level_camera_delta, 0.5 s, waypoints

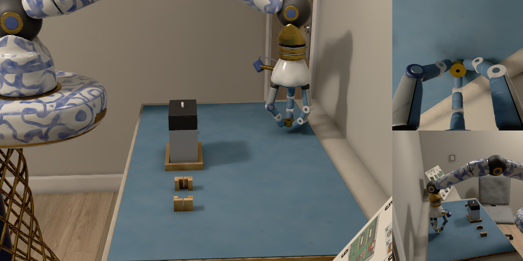R 205 427 1103, 1 100 2, 96 -1 29, 21, tips 0 -19 146, 17 9 147, -16 9 146. Camera 471, -1 38 93, 100 2 0

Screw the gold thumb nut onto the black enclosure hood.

R444421470499451500486t500510496i485492492m515492493
